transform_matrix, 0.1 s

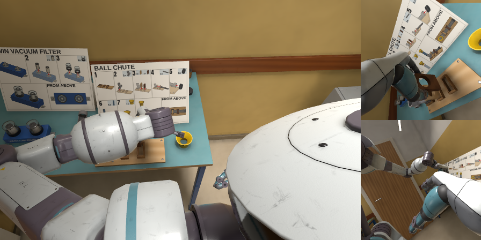R 186 -75 1003, -52 79 -32, 70 61 38, 119, tips 21 -14 152, 30 130 154, 6 130 154. L 512 237 959, -3 49 -87, -100 -1 3, 33, tips 22 -21 153, 22 -93 155, 9 -56 78. Base. Camera -41 171 1803, 57 -11 -81, -12 -99 5
right matrix: -0.492 0.699 -0.520 0.186 0.026 0.609 0.793 -0.075 0.870 0.376 -0.318 1.003; gripper: 0.119; thumb: 0.021 -0.014 0.152; index: 0.030 0.130 0.154; middle: 0.006 0.130 0.154
left matrix: -0.007 -1.000 -0.029 0.512 -0.873 -0.008 0.488 0.237 -0.488 0.029 -0.872 0.959; gripper: 0.033; thumb: 0.022 -0.021 0.153; index: 0.022 -0.093 0.155; middle: 0.009 -0.056 0.078
base: 0.000 0.000 0.000

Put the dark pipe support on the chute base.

right matrix: -0.491 0.699 -0.520 0.186 0.027 0.608 0.793 -0.075 0.871 0.376 -0.317 1.003; middle: 0.006 0.130 0.155
left matrix: -0.009 -1.000 -0.001 0.504 -0.841 0.007 0.540 0.229 -0.540 0.005 -0.841 0.927; gripper: 0.018; thumb: 0.023 -0.040 0.150; index: 0.024 -0.074 0.151
